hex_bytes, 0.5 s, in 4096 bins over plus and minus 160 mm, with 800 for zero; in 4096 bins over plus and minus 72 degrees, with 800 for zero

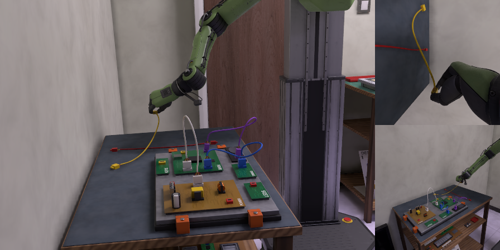R -144 371 1556, -35 61 71, -89 0 -45, 4, tips 18 35 125, 15 63 126, 7 45 63, -10 43 56. Base. Camera 1271, -1 27 96, 100 5 0

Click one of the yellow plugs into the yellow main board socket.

7C980F80B8778DAA6CFFF7F67EF802800800800800800800800800800800800800
